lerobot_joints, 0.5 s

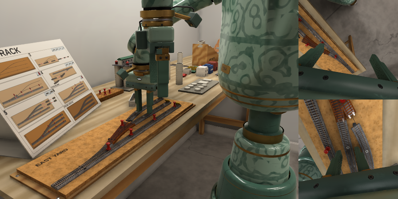R joints 66 21 -93 96 -147 97 -2, 394 -57 32, 0 0 -100, 77 -64 0, 30. L joints 95 48 -101 121 -125 97 -136, 384 191 181, 1 0 -100, 0 100 0, 110. Torso joints 425. Base. Camera 462 708 318, -10 -94 -31, -99 12 -3
{"right_j1.pos": 66.2, "right_j2.pos": 21.2, "right_j3.pos": -93.0, "right_j4.pos": 96.3, "right_j5.pos": -146.5, "right_j6.pos": 96.6, "right_j7.pos": -1.7, "right_grip.pos": 28, "left_j1.pos": 94.6, "left_j2.pos": 47.7, "left_j3.pos": -101.4, "left_j4.pos": 120.8, "left_j5.pos": -124.7, "left_j6.pos": 96.8, "left_j7.pos": -135.9, "left_grip.pos": 100, "t1.pos": 425.0, "forward.pos": 0.0, "left.pos": 0.0, "turn_left.pos": 0.0}

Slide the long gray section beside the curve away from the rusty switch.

{"right_j1.pos": 64.6, "right_j2.pos": 20.9, "right_j3.pos": -93.0, "right_j4.pos": 94.2, "right_j5.pos": -146.6, "right_j6.pos": 94.6, "right_j7.pos": -2.3, "right_grip.pos": 28, "left_j1.pos": 94.6, "left_j2.pos": 47.7, "left_j3.pos": -101.4, "left_j4.pos": 120.8, "left_j5.pos": -124.7, "left_j6.pos": 96.8, "left_j7.pos": -135.9, "left_grip.pos": 100, "t1.pos": 425.0, "forward.pos": 0.0, "left.pos": 0.2, "turn_left.pos": 0.0}
